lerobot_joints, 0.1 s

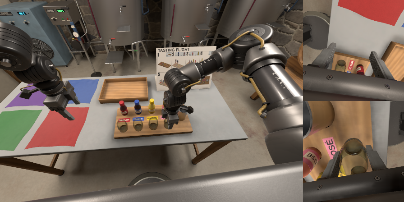R joints 99 17 -118 121 -64 -5 100, 415 -139 65, 0 0 -100, -100 -1 0, 54. L joints 122 43 -120 123 -72 15 77, 449 300 212, 0 0 -100, 100 0 0, 76. Torso joints 778. Base. Camera 126 -9 619, 63 -7 -77, -12 -99 0
{"right_j1.pos": 98.5, "right_j2.pos": 17.4, "right_j3.pos": -117.8, "right_j4.pos": 120.6, "right_j5.pos": -64.1, "right_j6.pos": -5.2, "right_j7.pos": 99.7, "right_grip.pos": 49, "left_j1.pos": 121.9, "left_j2.pos": 42.8, "left_j3.pos": -119.7, "left_j4.pos": 122.9, "left_j5.pos": -71.8, "left_j6.pos": 15.4, "left_j7.pos": 76.6, "left_grip.pos": 69, "t1.pos": 778.1, "forward.pos": 0.0, "left.pos": 0.0, "turn_left.pos": 0.0}

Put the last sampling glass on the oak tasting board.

{"right_j1.pos": 97.9, "right_j2.pos": 17.3, "right_j3.pos": -118.0, "right_j4.pos": 120.2, "right_j5.pos": -64.0, "right_j6.pos": -5.8, "right_j7.pos": 99.3, "right_grip.pos": 45, "left_j1.pos": 121.9, "left_j2.pos": 42.8, "left_j3.pos": -119.7, "left_j4.pos": 122.9, "left_j5.pos": -71.8, "left_j6.pos": 15.4, "left_j7.pos": 76.7, "left_grip.pos": 69, "t1.pos": 778.1, "forward.pos": 0.0, "left.pos": 0.0, "turn_left.pos": 0.0}
